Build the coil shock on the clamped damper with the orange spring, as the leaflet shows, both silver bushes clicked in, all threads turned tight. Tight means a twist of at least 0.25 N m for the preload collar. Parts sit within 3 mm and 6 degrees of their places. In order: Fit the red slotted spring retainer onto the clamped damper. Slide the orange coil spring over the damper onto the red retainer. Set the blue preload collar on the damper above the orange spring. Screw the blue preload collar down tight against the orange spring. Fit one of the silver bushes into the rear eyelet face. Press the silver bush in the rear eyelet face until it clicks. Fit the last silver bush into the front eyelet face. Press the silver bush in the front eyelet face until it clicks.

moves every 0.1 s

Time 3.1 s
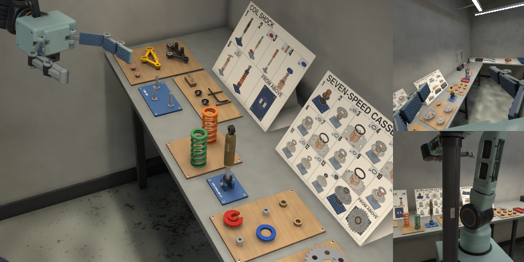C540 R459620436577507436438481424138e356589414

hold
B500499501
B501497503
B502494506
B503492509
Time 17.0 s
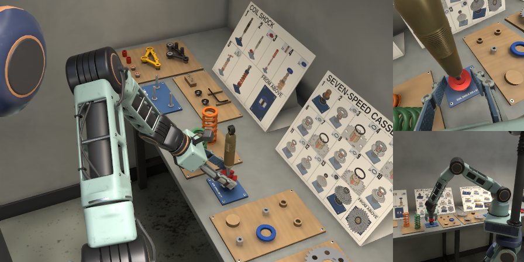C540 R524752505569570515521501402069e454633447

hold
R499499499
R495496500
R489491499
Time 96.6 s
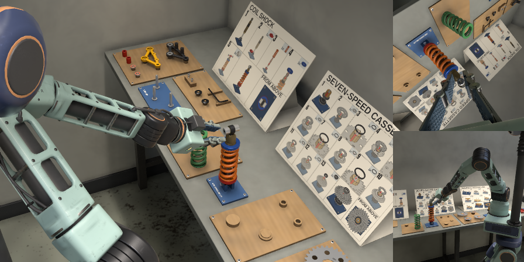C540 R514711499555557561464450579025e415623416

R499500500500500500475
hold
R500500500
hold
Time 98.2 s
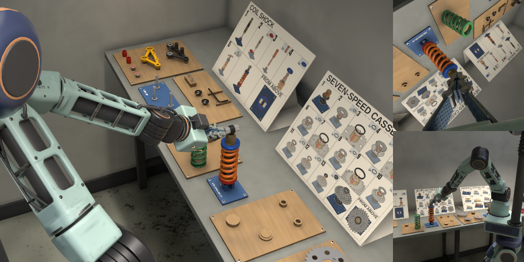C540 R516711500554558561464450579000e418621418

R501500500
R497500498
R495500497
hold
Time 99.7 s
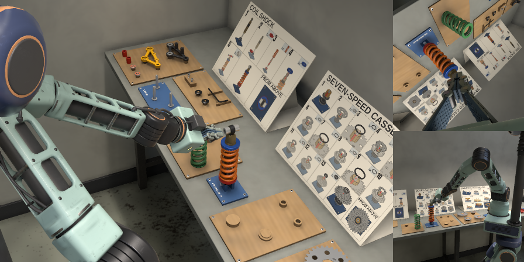C540 R514711499555557561464450579000e415623416

hold
hold
hold
hold
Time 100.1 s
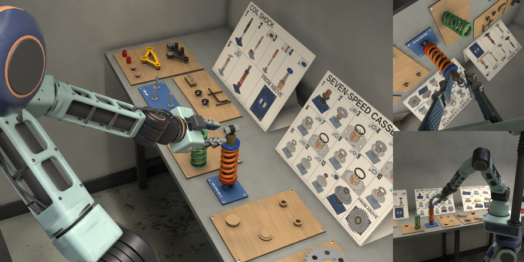C540 R514711499555557561464450579032e415623416

R499499499
R496496496
R494491493500500500540
R492485490500500500540
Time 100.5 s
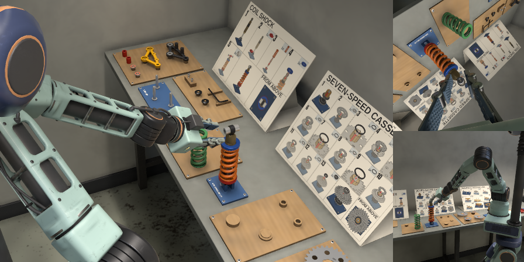C540 R513709497555557561464450579034e415621413

R489479489500500500540
R488474487500500500536
R489472487
R490472488
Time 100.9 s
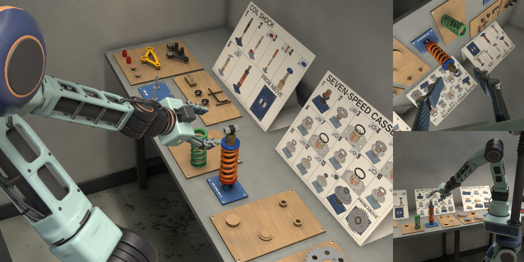C540 R508698492554557561464450579080e417610398

R491476490
R493482493
R496489496
hold
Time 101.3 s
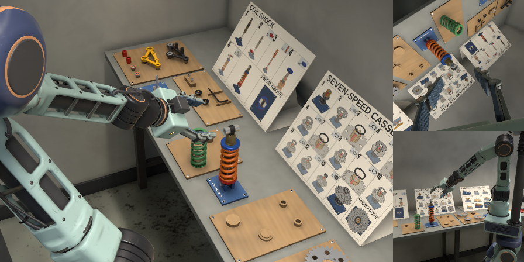C540 R505690488554558561464450579080e421605386

hold
hold
R500500500
hold
R500499500
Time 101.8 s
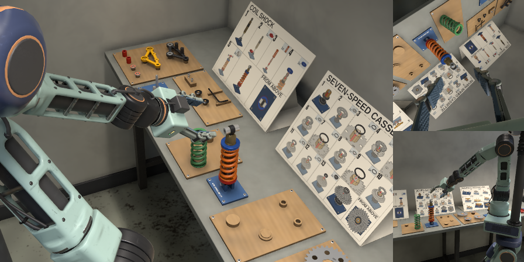C540 R505690488554557561464450579080e420605386

hold
hold
hold
hold
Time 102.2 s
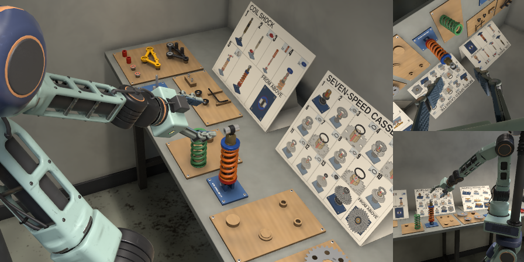C540 R505690488554557561464450579080e421605386

hold
hold
hold
hold
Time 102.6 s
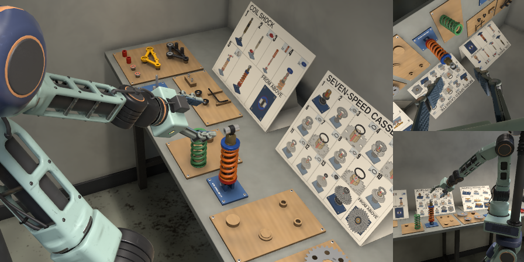C540 R505690488554557561464450579080e420605386

done
